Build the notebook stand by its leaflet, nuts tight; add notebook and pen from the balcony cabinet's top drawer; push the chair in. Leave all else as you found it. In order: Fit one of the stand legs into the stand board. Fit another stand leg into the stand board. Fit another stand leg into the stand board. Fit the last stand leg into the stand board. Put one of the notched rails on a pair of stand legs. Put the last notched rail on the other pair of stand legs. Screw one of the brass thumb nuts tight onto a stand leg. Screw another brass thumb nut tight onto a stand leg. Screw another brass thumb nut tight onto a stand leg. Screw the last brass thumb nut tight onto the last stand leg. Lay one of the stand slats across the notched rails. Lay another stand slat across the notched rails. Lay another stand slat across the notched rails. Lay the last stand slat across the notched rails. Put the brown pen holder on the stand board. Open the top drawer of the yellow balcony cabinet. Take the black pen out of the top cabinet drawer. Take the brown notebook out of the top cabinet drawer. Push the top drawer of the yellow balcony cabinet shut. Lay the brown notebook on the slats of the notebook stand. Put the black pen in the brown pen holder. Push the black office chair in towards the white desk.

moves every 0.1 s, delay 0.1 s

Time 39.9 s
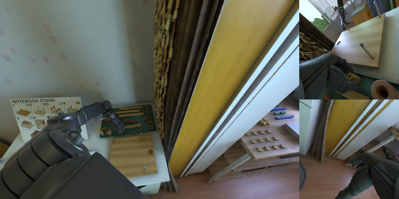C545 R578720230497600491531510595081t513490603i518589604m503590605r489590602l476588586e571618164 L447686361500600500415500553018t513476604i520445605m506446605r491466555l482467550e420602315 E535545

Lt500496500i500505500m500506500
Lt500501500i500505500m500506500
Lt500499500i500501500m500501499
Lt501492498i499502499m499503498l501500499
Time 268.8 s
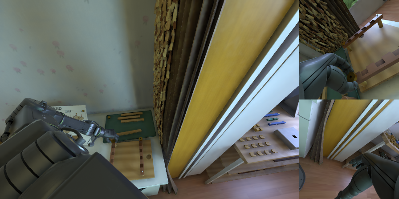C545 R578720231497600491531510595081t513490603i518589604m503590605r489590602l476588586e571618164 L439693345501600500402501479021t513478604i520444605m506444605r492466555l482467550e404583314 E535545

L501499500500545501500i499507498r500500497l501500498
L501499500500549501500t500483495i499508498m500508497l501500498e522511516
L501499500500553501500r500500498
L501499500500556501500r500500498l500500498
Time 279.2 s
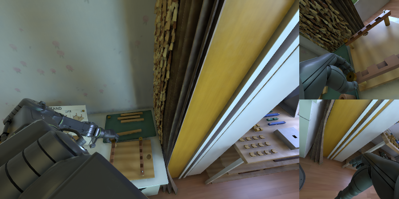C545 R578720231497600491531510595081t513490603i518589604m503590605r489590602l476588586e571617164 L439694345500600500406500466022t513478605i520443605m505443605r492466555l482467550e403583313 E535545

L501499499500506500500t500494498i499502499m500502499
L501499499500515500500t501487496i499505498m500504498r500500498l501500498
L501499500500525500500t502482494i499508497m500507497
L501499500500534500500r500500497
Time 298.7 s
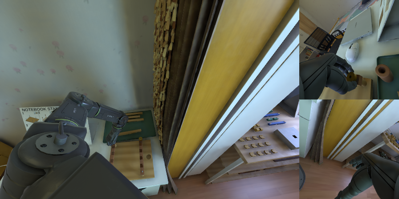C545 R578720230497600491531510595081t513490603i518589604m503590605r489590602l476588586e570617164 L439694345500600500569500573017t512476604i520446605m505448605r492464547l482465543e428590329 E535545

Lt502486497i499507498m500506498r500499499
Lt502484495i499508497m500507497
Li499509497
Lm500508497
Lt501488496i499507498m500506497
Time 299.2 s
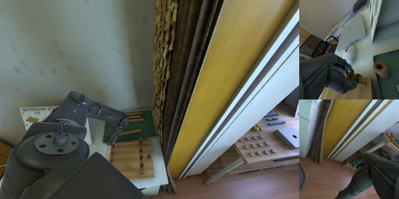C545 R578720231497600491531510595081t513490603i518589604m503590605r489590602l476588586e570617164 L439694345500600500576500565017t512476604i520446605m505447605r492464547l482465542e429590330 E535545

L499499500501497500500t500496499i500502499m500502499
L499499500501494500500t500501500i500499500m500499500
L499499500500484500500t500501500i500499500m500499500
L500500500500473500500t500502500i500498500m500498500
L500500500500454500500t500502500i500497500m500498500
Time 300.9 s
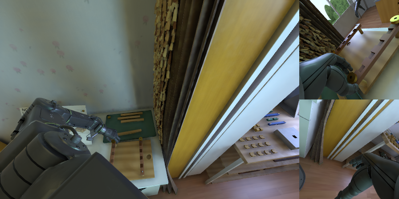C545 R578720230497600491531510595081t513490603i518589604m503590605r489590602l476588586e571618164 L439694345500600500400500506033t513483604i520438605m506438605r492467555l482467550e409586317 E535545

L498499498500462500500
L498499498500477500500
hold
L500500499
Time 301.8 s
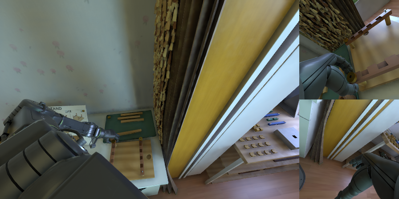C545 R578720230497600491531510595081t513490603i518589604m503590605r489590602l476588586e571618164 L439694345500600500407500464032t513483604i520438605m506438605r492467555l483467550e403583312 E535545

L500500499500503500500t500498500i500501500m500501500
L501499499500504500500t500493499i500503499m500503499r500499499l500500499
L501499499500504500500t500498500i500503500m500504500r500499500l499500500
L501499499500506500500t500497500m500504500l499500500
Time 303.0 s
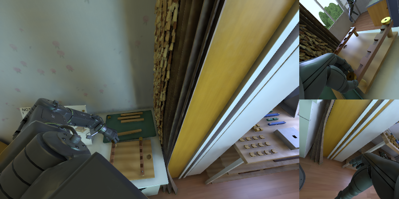C545 R578720230497600491531510595081t513490603i518589604m503590605r489590602l476588586e571618164 L439694345501600500406500533017t516476604i519446605m505447605r492466553l483467548e410587318 E535545

L500499499500552501500m500507497r500500498l500500498
L500499500500543501500
L500499500500528500500t495483494r500500498l500500498
hold
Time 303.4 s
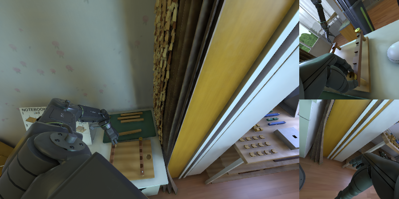C545 R578720230497600491531510595081t513490603i518589604m503590605r489590602l476588586e570617164 L439694345500600500436500577016t515475604i519445605m504448605r492466550l482467546e417591322 E535545

L499499499500506500500
Lt496485495i500511497m501505498r500499498l500499499
hold
hold
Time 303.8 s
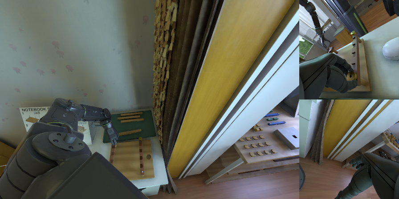C545 R578720230497600491531510595081t513490603i518589604m503590605r489590602l476588586e570618164 L439694345500600500443500582016t514475604i520445605m505448605r492466548l482467544e419592323 E535545

L499500498500516500500t497479492i498514496m500509496r500499499l500499499
L499500498500531500500t498478491i498514495
L499500498500538500500
L499499499500535500500l500499499
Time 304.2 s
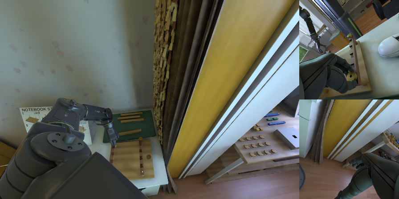C545 R578720230497600491531510595081t513490603i518589604m503590605r489590602l476588586e570618164 L439694345501600500458500591016t513475604i520445605m505448605r492464547l482466543e421592324 E535545

L499499499500523501500
hold
Lt498479492
L498499499500502500500
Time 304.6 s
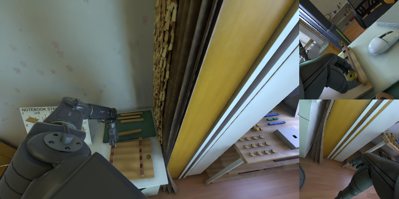C545 R578720230497600491531510595081t513490603i518589604m503590605r489590602l476588586e570617164 L439694345500600500481500598016t514475604i520445605m505448605r492464547l481465542e424593325 E535545

Lt497480493i498514496m500507497
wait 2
L499500499501516500500t497481493i498513496e506497505
L499500499501531500500t496482493m500506497
L499500499501538500500t496483494i498512496
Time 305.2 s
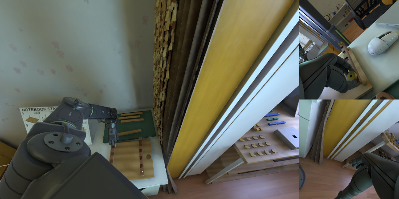C545 R578720230497600491531510595081t513490603i518589604m503590605r489590602l476588586e570618164 L439694345500600500485500599016t514475604i520444606m505448605r492464547l481465542e425593326 E535545

L499500499500535500500i499511497m500505498
L499500500500524500500i499513496
Lt494482493m501505498
hold
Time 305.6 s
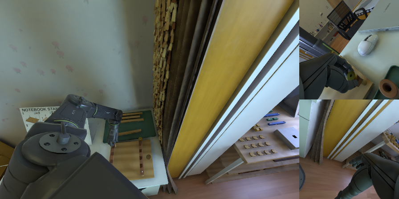C545 R578720230497600491531510595081t513490603i518589604m503590605r489590602l476588586e570618164 L439694345500600500521500598016t515475604i520444606m504449604r492464547l481465542e427592328 E535545

hold
hold
L498500499500509500500t492481493i497514496m501506498
L498500499500518500500
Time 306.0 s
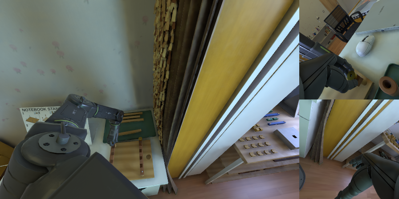C545 R578720231497600491531510595081t513490603i518589604m503590605r489590602l476588586e570618164 L439694345500600500526500597015t516474604i521444606m504449605r492464547l481465542e428592328 E535545

L498500499500522500500
L497500500501520500500
Lt502486495i498513496
Lt510493498i499511497m500504498
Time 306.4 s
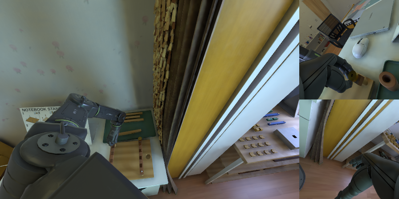C545 R578720231497600491531510595081t513490603i518589604m503590605r489590602l476588586e570618165 L439694345500600500544501590005t503466601i520445606m505453604r492464547l481465542e428591329 E535545

L499500501500502499500t510497500i499508498m500501500
Lt509499501i499507499m500499501
Lt507500501i499506499m500497501l500500501
L499500501t506501501i499505499m500497501r500500501
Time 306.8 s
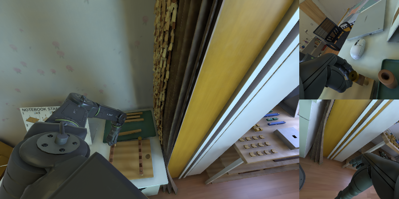C545 R578720231497600491531510595081t513490603i518589604m503590605r489590602l476588586e570618165 L439694345500600500549500587005t505468602i520446606m505454604r492464547l481465542e428591329 E535545

Lt504501501i500503499
L499500501500498500500t501500500i500501500m500501500
L499500501500496500500t500499500i500499500r500500499l500500499
L500500501500494500500t500500499i500499500m500501500
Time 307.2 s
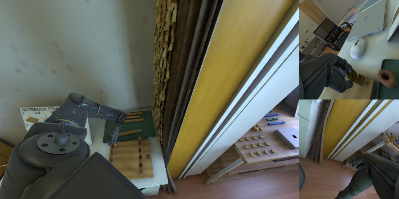C545 R578720231497600491531510595081t513490603i518589604m503590605r489590602l476588586e570618165 L439694345500600500548500587008t505470602i521445606m505452604r492464548l481465543e428591329 E535545

L500500500501491500500t501501500i500498500m500499500
L500500500501484500500t502503500i500497500m500498499
L500500500501478500500t503507501i499494500m500493500r500500501l500500501
L499500500500481499500t506513502i499491499m500487500r500501503l501502502
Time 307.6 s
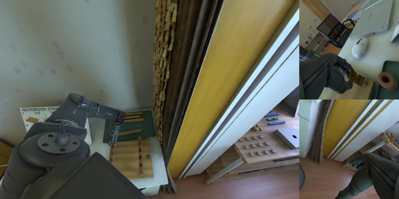C545 R578720231497600491531510595081t513490603i518589604m503590605r489590602l476588586e570618164 L439694345500600500539500592012t504471602i521443606m505450604r492464547l481465542e428591329 E535545

L500500499500488499500t508515502m500486501l501502505
L500500499t507511502i500494499m500493501r500501506l501502504
Lt503503501i500499500r500501504l501501504
Lt501498500i500502500m500502500r500500503l500500503
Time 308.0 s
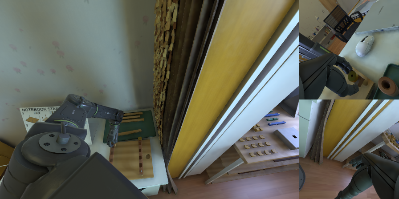C545 R578720230497600491531510595081t513490603i518589604m503590605r489590602l476588586e571618164 L439694345500600500526500597038t512486605i520435605m505437605r492466552l482467547e428592328 E535545

Li500504500m500501500r500500502
L500497499t500499500i500502500m500499500
L499486500500498500500t500501500r500500502l500500501
L498474503500494500500
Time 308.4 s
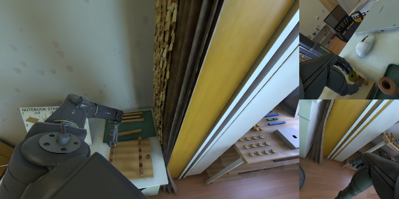C545 R578720230497600491531510595081t513490603i518589604m503590605r489590602l476588586e570618164 L439694345500600500526500597033t513484604i520437605m505438605r492466554l482467549e428592328 E535545

L495470511500482500500
L492473518500471500500
L489480524500462500500
L488484526500458500500
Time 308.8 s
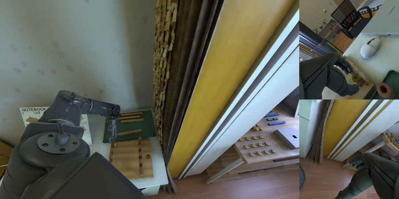C545 R578720230497600491531510595081t513490603i518589604m503590605r489590602l476588586e570618164 L437686349500600500506500600035t513485604i520437605m505437605r492466555l482467550e423587328 E535545

L487486528500457500500
L488487528500457500500
L488487528500457500500
L488487527500457500500
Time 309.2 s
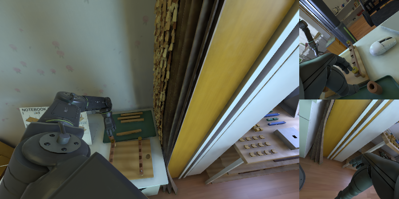C545 R578720230497600491531510595081t513490603i518589604m503590605r489590602l476588586e571618164 L433681358500600500461500592035t513485604i520437605m505437605r492466555l482467550e423587327 E535545

L488487527501457500500
L488487527501457500500
L488488528501457500500
L487487528501457500500
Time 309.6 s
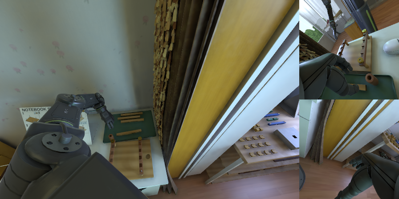C545 R578720230497600491531510595081t513490603i518589604m503590605r489590602l476588586e571618164 L430678366500600500423500564035t513485604i520437605m505437605r492466555l482467550e423589327 E535545

L487488527500457500500
L487487528501456500500
L488487528501456500500
L488487528501456500500
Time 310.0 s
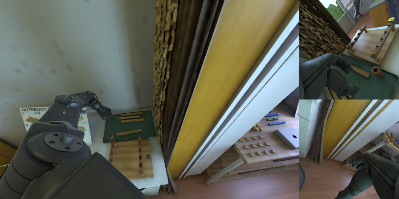C545 R578720230497600491531510595081t513490603i518589604m503590605r489590602l476588586e571618164 L426674375500600499403500522035t513485604i520437605m505437605r492466555l482467550e422590326 E535545

L488487527501457500500
L488487527501457500500
L488487527501457500500
L488486528501457500500
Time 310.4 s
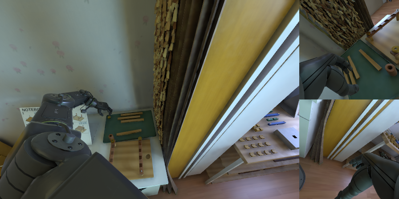C545 R578720230497600491531510595081t513490603i518589604m503590605r489590602l476588586e571618164 L422670384500600500403500476035t513485604i520437605m505437605r492466555l482467550e416586324 E535545

L488486527501456500500
L488486527501456500500
L489487527501456500500
L489487527501457500500
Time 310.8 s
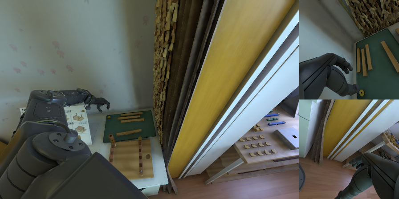C545 R578720230497600491531510595081t513490603i518589604m503590605r489590602l476588586e571618164 L418666393500600499425500434035t513485604i520437605m505437605r492466555l482467550e411580322 E535545

L489487527501457500500
L489487527501458500500
L491488523501464500500
L493490519501471500500
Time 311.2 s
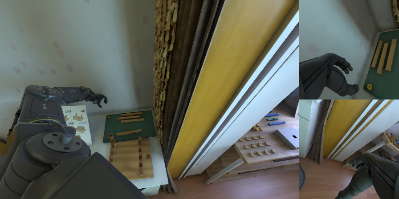C545 R578720230497600491531510595081t513490603i518589604m503590605r489590602l476588586e571618164 L414663402500600499462499407035t513485604i520437605m505437605r492466555l482467550e410576322 E535545

L495492515501476501500
L496493512501480501500e509489510
L497494509501486501500e508491509
Le506494507
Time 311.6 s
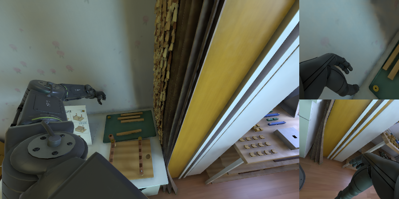C545 R578720230497600491531510595081t513490603i518589604m503590605r489590602l476588586e571618164 L412661407500600499488499401035t513485604i520437605m505437605r492466555l482467550e412573325 E535545

hold
hold
hold
hold
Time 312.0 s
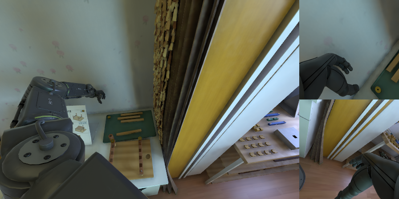C545 R578720230497600491531510595081t513490603i518589604m503590605r489590602l476588586e571617164 L412660408500600500493500400035t513485604i520437605m505437605r492466555l482467550e413571326 E535545

hold
R500504499e500503500 L501502498e500504500
R500510499e500510500 L501509498e500510500
R500518499e500518500 L501517498e500518500
R500525499e500525501 L500525499e501526500
R501533499e498530503 L500532499e503533501
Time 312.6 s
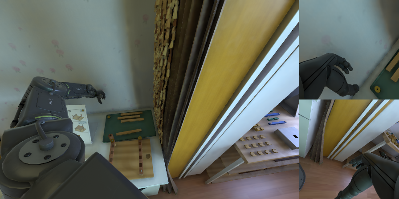C545 R578720230497600491531510595081t513490603i518589604m503590605r489590602l476588586e571618164 L412660408500600500493500400035t513485604i520437605m505437605r492466555l482467550e413571326 E535545

R500533499e498531503 L500532499e502533501
R500531500e499530502 L500531499e501532500
R500529499e500529500 L500528499e500529500
R501530499e500530500 L500529499e500530500
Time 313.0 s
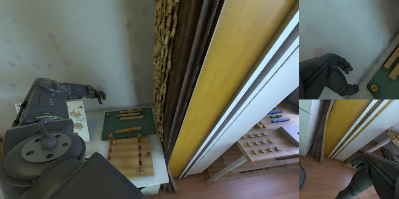C545 R578722230497600491531510595081t513490603i518589604m503590605r489590602l476588586e570618165 L412662408500600500493500400035t513485604i520437605m505437605r492466555l482467550e414572326 E535545

R501530499e500530500 L500528499e500529500
R501530499e500530500 L500529499e500530500
R500530499e500530500 L500529499e500530500
R500529499e500529500 L500528498e499529500
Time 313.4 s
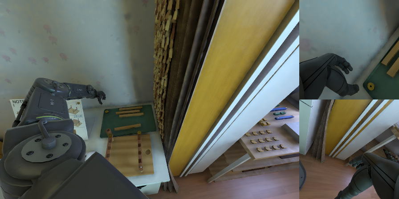C545 R578722230497600491531510595081t513490603i518589604m503590605r489590602l476588586e570618165 L412662408500600500493500400035t513485604i520437605m505437605r492466555l482467550e414572327 E535545

R500528499e500529500 L500527498e499528500
R500527499e500528499 L500526499e499528499
R500524499e502527498 L500523499e498526499
R500519499e503522496 L500518499e497520499
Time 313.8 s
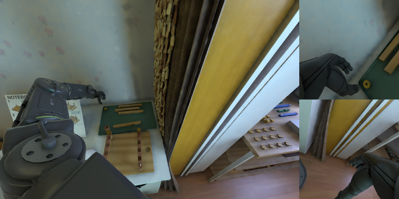C545 R578722230497600491531510595081t513490603i518589604m503590605r489590602l476588586e570618165 L412662408500600500493500400035t513485604i520437605m505437605r492466555l482467550e414572327 E535545

hold
hold
hold
hold
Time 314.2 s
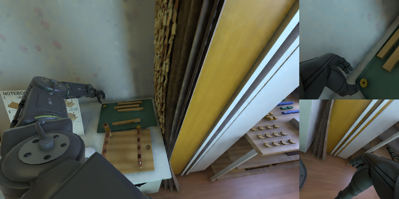C545 R578720230497600491531510595081t513490603i518589604m503590605r489590602l476588586e571617164 L412660408500600500493500400035t513485604i520437605m505437605r492466555l482467550e413571326 E535545

hold
L501511499
L502523499
L502534499
L501538499
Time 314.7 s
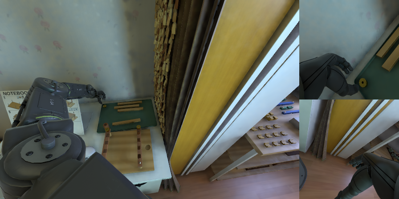C545 R578720230497600491531510595081t513490603i518589604m503590605r489590602l476588586e571617164 L412662408500600500492500400035t513485604i520437605m505437605r492466555l482467550e414573327 E535545

L500534498
L499527497501499500500
L499516497
hold
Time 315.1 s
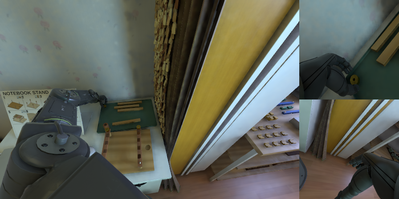C545 R578720230497600491531510595081t513490603i518589604m503590605r489590602l476588586e571617164 L412673408500600499492500400035t513485604i520437605m505437605r492466555l482467550e420585327 E535545

hold
hold
hold
L500500499t500497500i500502500m500502500
Lt500495500i500504500m500504500
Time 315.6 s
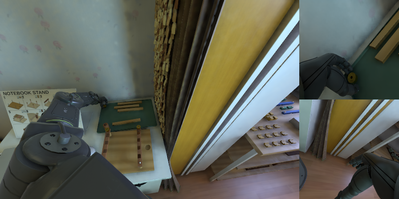C545 R578720230497600491531510595081t513490603i518589604m503590605r489590602l476588586e571617164 L412675408500600500493500400035t513485604i520437605m505437605r492466555l482467550e422587327 E535545

L500500499t500495500i500504500m500504500
Lt500495500i500504500m500505500
Lt500496500i500504500m500504500
Lt500496500i500504500m500504500
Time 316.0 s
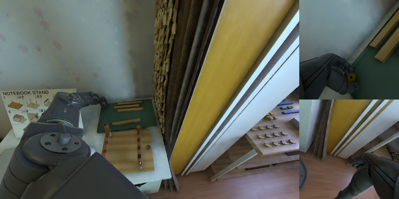C545 R578720230497600491531510595081t513490603i518589604m503590605r489590602l476588586e571617164 L412675408500600500493500400026t513480605i520441605m505442605r492466555l482467550e422588327 E535545

Lt500496500i500504500m500505500
Lt500501500i500505500
Lt500498500i500501500m500501500
Lt501491498i500503499m500502499r500500499l501500499
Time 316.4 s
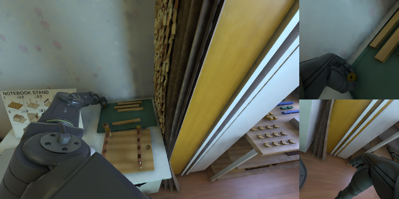C545 R578720230497600491531510595081t513490603i518589604m503590605r489590602l476588586e571617164 L412675408500600500493500400020t513478605i520445606m505446605r492466555l482467550e422588327 E535545

Lt501483495i499505498m500504498r500500497l501500498
Lt501482494i499507498m500506497
Lt501483495i499509498m500508497l501500498
Li499510497r500500498l500500498
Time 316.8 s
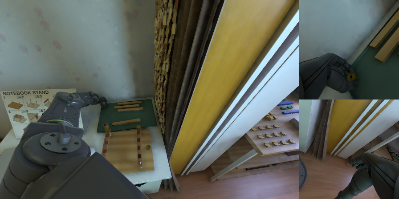C545 R578720230497600491531510595081t513490603i518589604m503590605r489590602l476588586e571617164 L412675408500600500493500400017t513475604i520445605m505446605r492466553l482467548e422588327 E535545

Lt502485495r500500498
Lr500500498l500500498
hold
Lr500500498l500499498
